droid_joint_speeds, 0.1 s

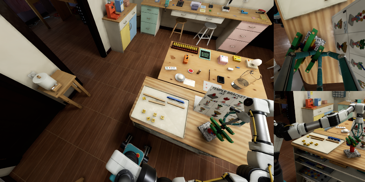R joints 127 49 -112 63 106 -101 46, 676 -510 170, -10 -1 -99, 82 -57 -8, 9, tips 0 -19 199, 5 5 197, -5 5 198. Torso joints 192. Base. Camera 221 23 932, 41 25 -88, 50 -87 -1

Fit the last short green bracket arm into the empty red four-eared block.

[-0.01, 0.01, 0.00, 0.02, -0.01, 0.01, 0.01, 1.00, 0.000, 0.000, 0.000, 0.000, 0.000, 0.000, 0.000, 0.000, 0.000, 0.000, 0.000, 0.000, 0.00]
